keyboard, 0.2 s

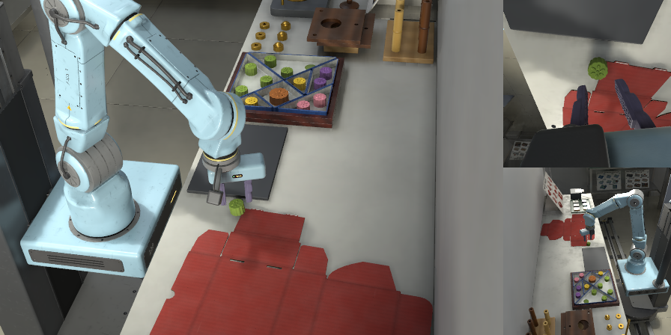R -99 890 983, 0 100 0, 99 0 11, 38. Camera 942, -4 64 77, 100 6 0

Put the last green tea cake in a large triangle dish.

> d1 f1 s1
